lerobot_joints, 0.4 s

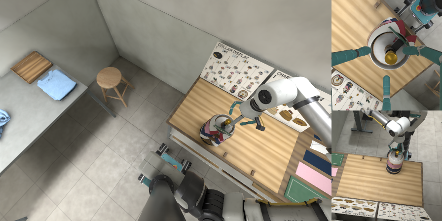R joints 142 42 -121 106 -55 87 130, 429 -130 353, 0 0 -100, -24 97 0, 70, tips 0 -41 200, 35 21 199, -36 20 200. Torso joints 338. Base. Camera 61 27 1038, 29 21 -93, 58 -82 0
{"j1.pos": 142.0, "j2.pos": 41.5, "j3.pos": -120.6, "j4.pos": 106.1, "j5.pos": -55.2, "j6.pos": 86.7, "j7.pos": 129.7, "grip.pos": 40, "thumb_x.pos": 0.0, "thumb_y.pos": -41.4, "thumb_z.pos": 199.8, "index_x.pos": 35.4, "index_y.pos": 20.9, "index_z.pos": 199.3, "middle_x.pos": -35.9, "middle_y.pos": 20.4, "middle_z.pos": 199.6, "t1.pos": 338.5, "forward.pos": 0.0, "left.pos": 0.0, "turn_left.pos": 0.0}

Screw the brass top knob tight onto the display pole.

{"j1.pos": 144.4, "j2.pos": 51.4, "j3.pos": -124.4, "j4.pos": 102.8, "j5.pos": -59.5, "j6.pos": 92.6, "j7.pos": 118.7, "grip.pos": 40, "thumb_x.pos": 0.0, "thumb_y.pos": -41.6, "thumb_z.pos": 199.8, "index_x.pos": 35.5, "index_y.pos": 21.0, "index_z.pos": 199.6, "middle_x.pos": -35.5, "middle_y.pos": 19.9, "middle_z.pos": 199.6, "t1.pos": 337.2, "forward.pos": 0.0, "left.pos": 0.0, "turn_left.pos": 0.0}
